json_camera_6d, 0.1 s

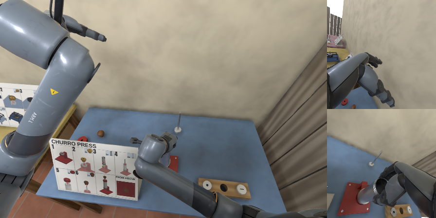R 8 181 681, 1 68 73, 53 -63 57, 43, tips 16 11 123, 26 71 125, 6 71 125, -14 43 57. L -221 -216 415, 32 -25 91, 89 41 -20, 96, tips 17 13 122, 29 -106 124, 6 -107 125, -18 -107 121. Base. Camera 1658, 0 -68 -73
{"right": {"position": [0.008, 0.181, 0.681], "rotation": [-0.850, -0.382, 0.363, 0.527, -0.626, 0.575], "gripper": 0.043, "thumb": [0.016, 0.011, 0.123], "index": [0.026, 0.071, 0.125], "middle": [0.006, 0.071, 0.125], "ring": [-0.014, 0.043, 0.057]}, "left": {"position": [-0.221, -0.216, 0.415], "rotation": [0.322, -0.878, -0.355, 0.890, 0.409, -0.203], "gripper": 0.096, "thumb": [0.017, 0.013, 0.122], "index": [0.029, -0.106, 0.124], "middle": [0.006, -0.107, 0.125], "ring": [-0.018, -0.107, 0.121]}, "base": [0.000, 0.000, 0.000]}

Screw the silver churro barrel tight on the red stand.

{"right": {"position": [0.005, 0.181, 0.682], "rotation": [-0.859, -0.371, 0.353, 0.512, -0.633, 0.581], "gripper": 0.030, "thumb": [0.016, 0.014, 0.123], "index": [0.026, 0.069, 0.125], "middle": [0.006, 0.069, 0.125], "ring": [-0.013, 0.043, 0.057]}, "left": {"position": [-0.221, -0.216, 0.416], "rotation": [0.322, -0.878, -0.355, 0.890, 0.409, -0.204], "gripper": 0.096, "thumb": [0.017, 0.013, 0.122], "index": [0.029, -0.106, 0.124], "middle": [0.006, -0.107, 0.125], "ring": [-0.018, -0.107, 0.121]}, "base": [0.000, 0.000, 0.000]}
